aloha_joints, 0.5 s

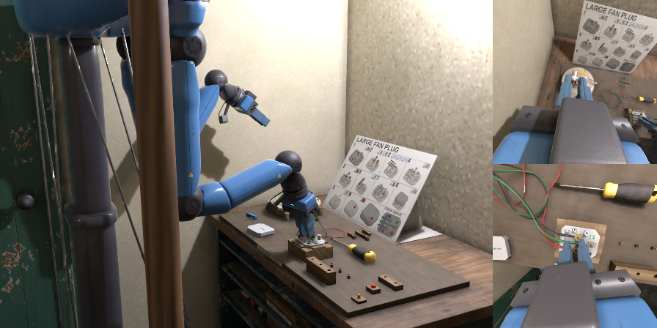R joints -9 -8 113 3 -85 -8, 453 -145 87, 33 10 -94, 30 -95 0, 15. L joints 7 2 142 6 -95 -4, 514 250 348, 76 0 -65, 0 -100 0, 15. Torso joints 832. Base. Camera -318 -1448 638, 40 89 -23, 91 -41 -2
[0.130, 0.042, 2.484, 0.100, -1.663, -0.075, 0.16, -0.158, -0.136, 1.966, 0.048, -1.483, -0.141, 0.16, 0.832, 0.000, 0.000, 0.000]

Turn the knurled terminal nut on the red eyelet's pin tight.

[0.130, 0.041, 2.484, 0.100, -1.663, -0.075, 0.16, 0.005, -0.002, 1.825, 0.349, -1.740, -1.300, 0.16, 0.832, 0.000, 0.000, 0.000]
